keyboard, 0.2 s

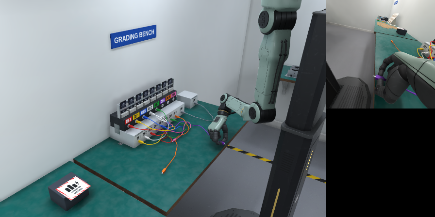R 343 843 1244, 20 93 -30, -83 0 -56, 0, tips 23 40 128, 29 65 131, 8 52 78, -13 50 69. Base. Camera 860, 1 45 90, 100 -2 0

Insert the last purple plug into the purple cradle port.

> a20 r23 w20 i2 e10 l3 thumb -1 -3 1 index 0 3 1 middle 0 1 -1 ring 0 1 0
